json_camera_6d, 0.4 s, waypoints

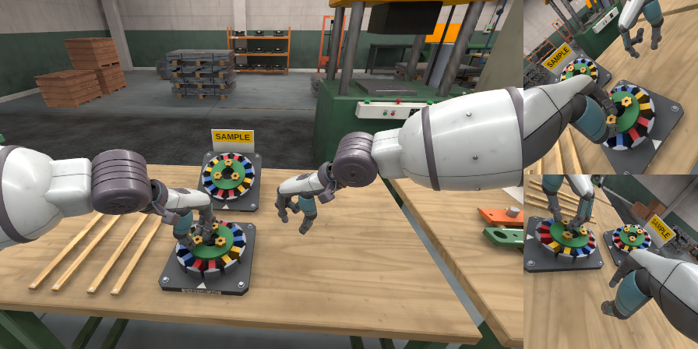R 85 125 639, 0 85 53, -72 -36 59, 22, tips 22 29 153, 22 87 155, 9 55 93. L -157 153 588, 0 85 53, -46 47 -76, 18, tips 21 -35 153, 34 -74 155, 8 -74 154. Base. Head 4 32. Camera 519, 0 -85 -53
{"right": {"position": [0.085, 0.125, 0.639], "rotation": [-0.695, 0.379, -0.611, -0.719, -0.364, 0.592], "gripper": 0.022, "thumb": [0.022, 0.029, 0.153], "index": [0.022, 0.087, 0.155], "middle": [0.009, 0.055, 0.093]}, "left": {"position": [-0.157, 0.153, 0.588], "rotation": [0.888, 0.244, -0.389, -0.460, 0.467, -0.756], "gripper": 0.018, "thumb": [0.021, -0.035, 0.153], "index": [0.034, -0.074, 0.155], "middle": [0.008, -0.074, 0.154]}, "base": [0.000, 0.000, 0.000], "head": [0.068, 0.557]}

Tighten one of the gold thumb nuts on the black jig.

{"right": {"position": [0.085, 0.125, 0.638], "rotation": [-0.695, 0.379, -0.611, -0.719, -0.364, 0.592], "gripper": 0.021, "thumb": [0.022, 0.028, 0.153], "index": [0.022, 0.086, 0.155], "middle": [0.009, 0.055, 0.093]}, "left": {"position": [-0.156, 0.152, 0.588], "rotation": [0.715, 0.369, -0.593, -0.699, 0.379, -0.606], "gripper": 0.000, "thumb": [0.025, -0.069, 0.140], "index": [0.031, -0.054, 0.147], "middle": [0.007, -0.059, 0.147]}, "base": [0.000, 0.000, 0.000], "head": [0.068, 0.558]}
